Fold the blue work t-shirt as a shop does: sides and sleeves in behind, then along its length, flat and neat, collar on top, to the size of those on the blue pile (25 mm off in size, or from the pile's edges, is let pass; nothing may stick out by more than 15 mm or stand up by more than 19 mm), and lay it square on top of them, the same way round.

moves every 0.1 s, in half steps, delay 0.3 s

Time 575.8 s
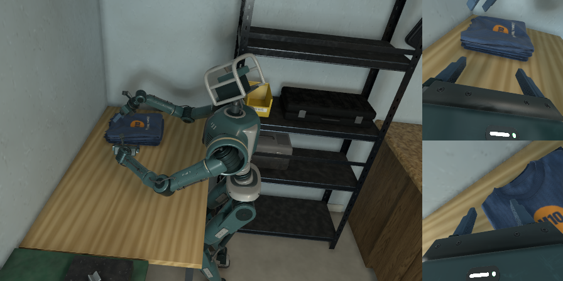C534 R388765697436576506536523590076e493754700 L412779644490536593599507508108e473757542

R526480546480524496504
R528482548480524496500
R528484548480524496504
R529488546481524494500
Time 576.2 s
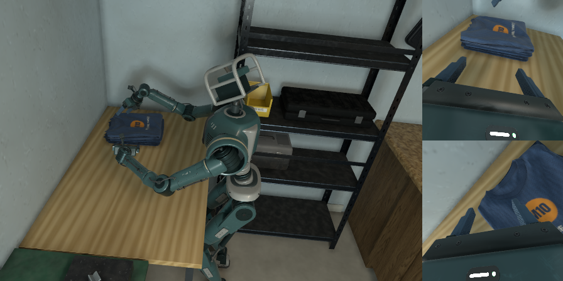C534 R393761706438578505549534580084e495753704 L412779644490536593599507508108e473757542

R532490546481524494504
R532490546480526496500
R535494546481526497504e511502509
R536494544483524496500
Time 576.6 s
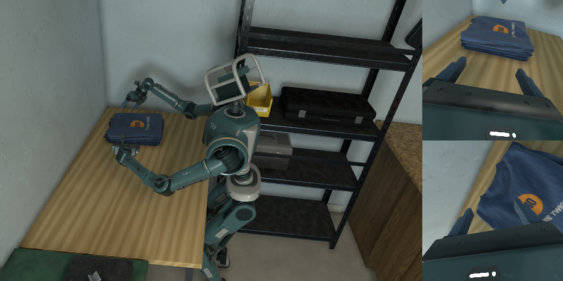C534 R400758717442582503565543562092e497751707 L412779644490536593599507508108e473757542

R536494544483524496503
R536494544482524493500
R537496543482524493504
R539496541484524494500
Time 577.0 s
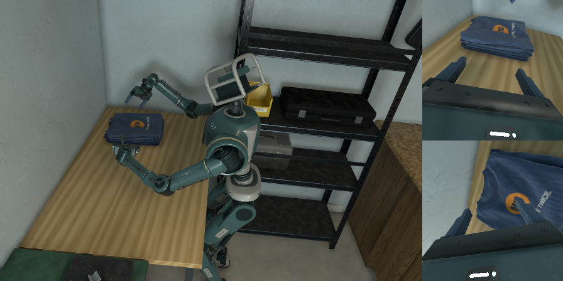C534 R406757725445583502575548546099e499751710 L412779644490536593599507508108e473757542

R540496542485526495503
R538496538485524495500
R535498536485522495503
R534498531488520495500
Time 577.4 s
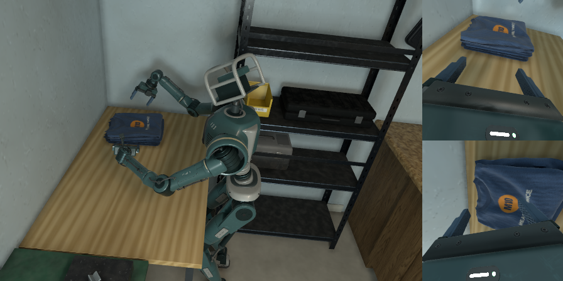C534 R414756735449586501583549525106e503750713 L412779644490536593599507508108e473757542

R529498528490516497500
R523498520493512496500
R515500513494508498500
hold
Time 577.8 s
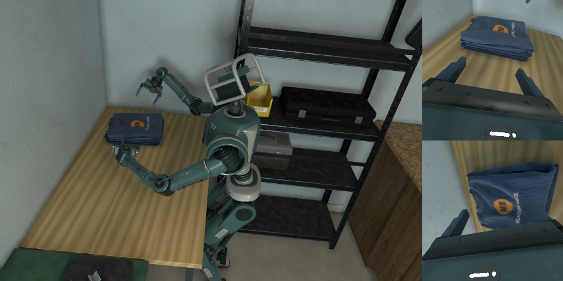C534 R422756742452588500587548507109e505749716 L412779644490536593599507508108e473757542

R502502501
hold
R500500500
R499500502500500500496
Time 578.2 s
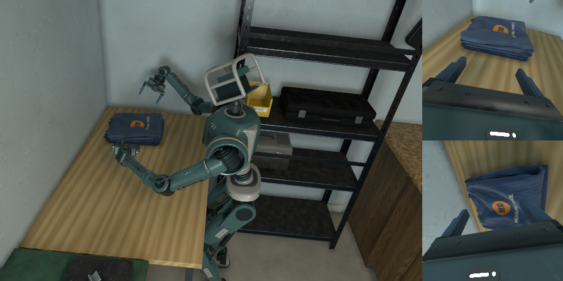C534 R424755744453588499588547501109e506749716 L412779644490536593599507508108e473757542

R498502506502502501500
R494506510500502503489
R488510516500502506500
R486514522500504506486
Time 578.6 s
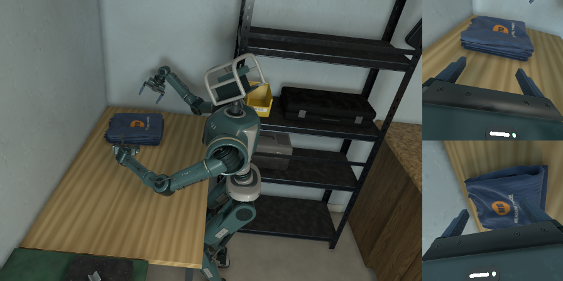C534 R424756744453588499588547501105e506749716 L412779644490536593599507508108e473757542

R484520528501506508500
R481524531501506511481
R480530533501506511500
R477530533502506510480
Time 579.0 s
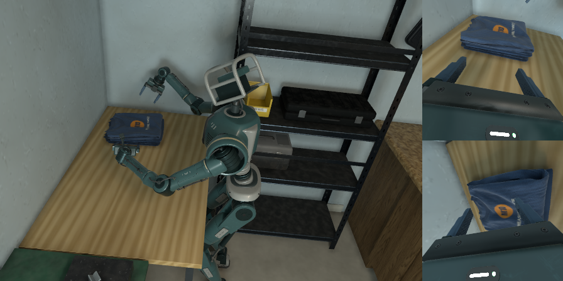C534 R422758748450586501586550499083e506749716 L412779644490536593599507508108e473757542

R478532531502506510500
R480534530502506510480
R481538528502506510500
R481538526504506511482
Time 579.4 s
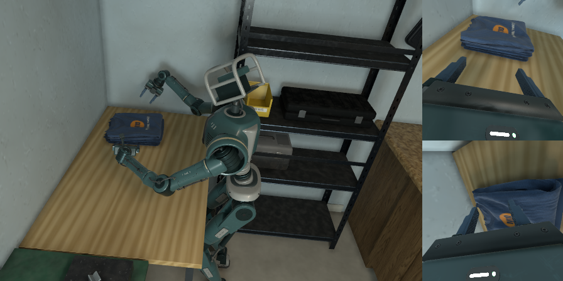C534 R417764755443582504582557496055e506750715 L412779644490536593599507508108e473757542

R483542520502504510500
R484544515502504510486
R485546514502504510500
R488546514503506508491
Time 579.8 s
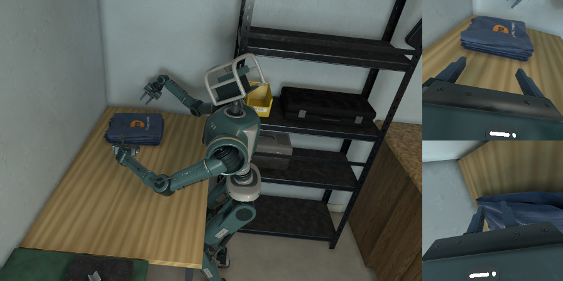C534 R413772761437578507577563493027e505752714 L412779644490536593599507508108e473757542

R490544512502504507500
R491542508502504507500
R492538506
R495534503502502504492
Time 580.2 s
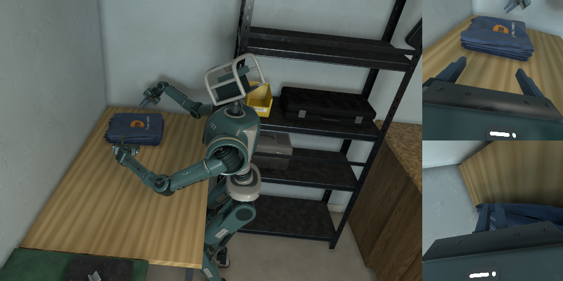C534 R410782764433574511573568492008e505754712 L412779644490536593599507508108e473757542

R495524503
R497518500500502503500
hold
R500504500
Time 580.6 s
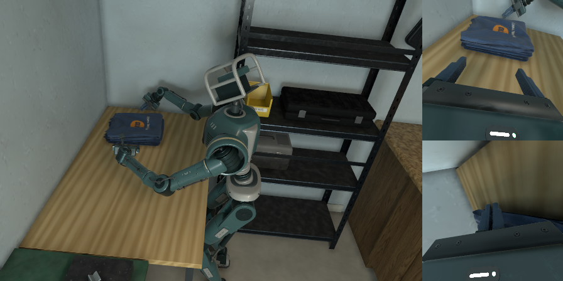C534 R408789765431571512571570491000e505756711 L412779644490536593599507508108e473757542

hold
hold
R500498500500500500510
R497496500500500500513
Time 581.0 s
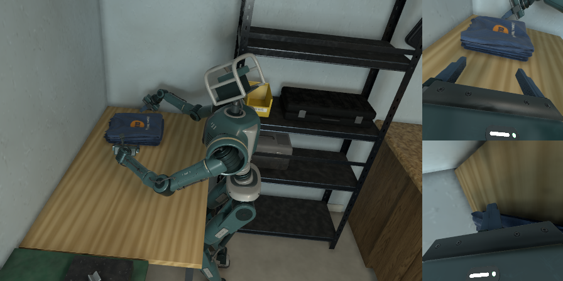C534 R408791765430570513570571491000e505756711 L412779644490536593599507508108e473757542

R493494502
R489494501500500497519
R489492501
R486490501500500497522
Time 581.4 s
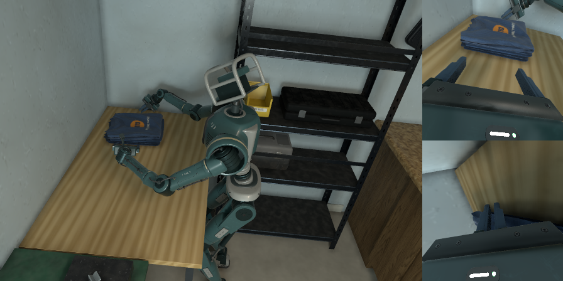C534 R407790765430570513570571491017e504755711 L412779644490536593599507508108e473757542

R485490503
R483490501500500500526
R483490501
R483490501500500500527
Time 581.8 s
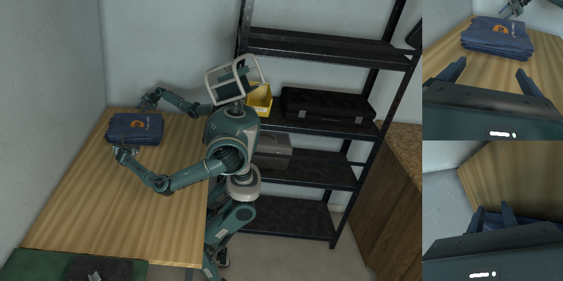C534 R404789765431572513571570491044e500751711 L412779644490536593599507508108e473757542

R484490500
R486490498500500500522
R487492497
R488494495500500500511
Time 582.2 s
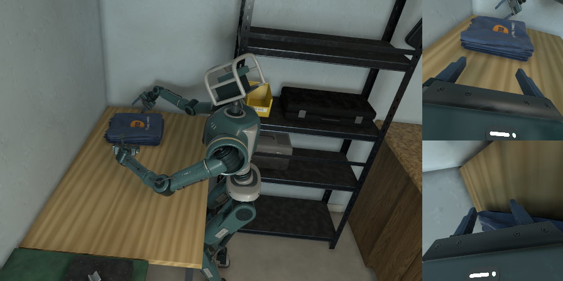C534 R401786765431572512571570491084e496747710 L412779644490536593599507508108e473757542

R491496495
R494498498
hold
hold
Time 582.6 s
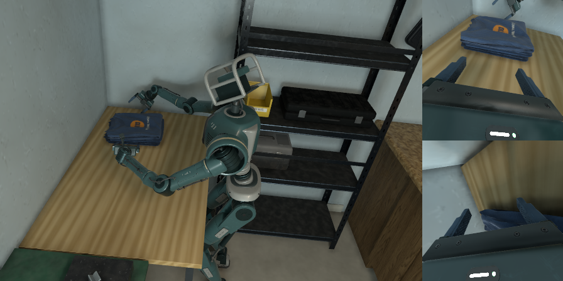C534 R398785765431572512571570491099e494744710 L412779644490536593599507508108e473757542

hold
R498500499
R500502497
R500502494
R501504493
R499502492
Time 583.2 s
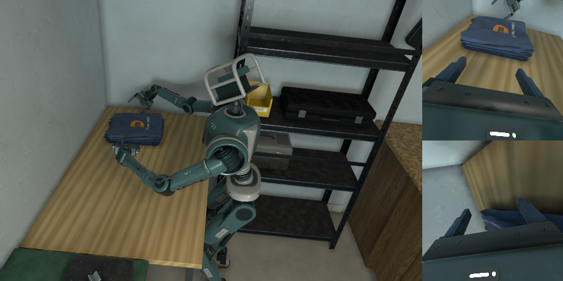C534 R398785764431572512571570491099e494744709 L412779644490536593599507508108e473757542

R501502490
R501500490
R502502489
R500498487
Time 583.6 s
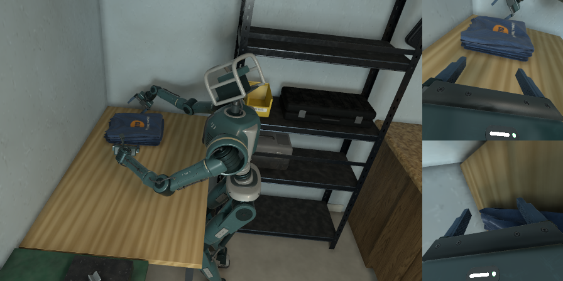C534 R398786762431572512571570491099e495746709 L412779644490536593599507508108e473757542

R500498487
R501496490
R501496490
R501496490
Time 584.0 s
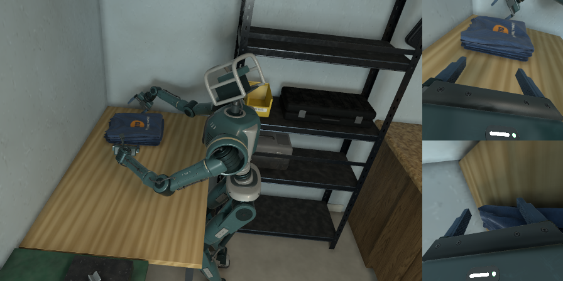C534 R398785760431572512571570491099e497750708 L412779644490536593599507508108e473757542

R501498490
R501500490
R499500492
R500498494
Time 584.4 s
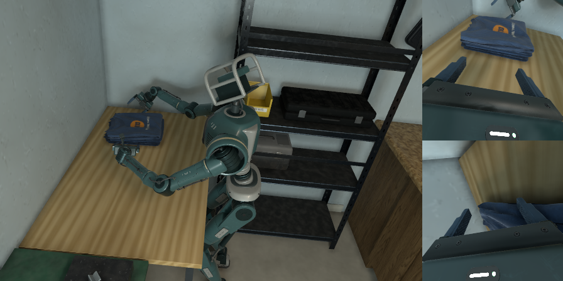C534 R399785758431572512571570491099e498752708 L412779644490536593599507508108e473757542

R500500494
hold
hold
hold
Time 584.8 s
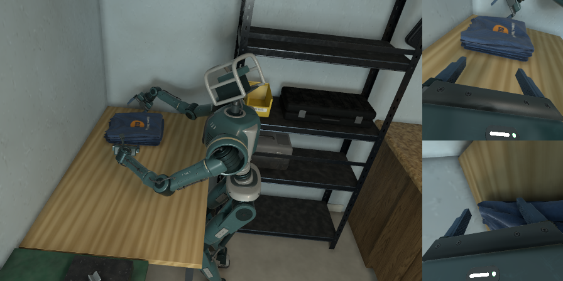C534 R399784757431571513571570491099e498753708 L412779644490536593599507508108e473757542

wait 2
R500498500
R499496502
R499490504
R499486507
R501482508
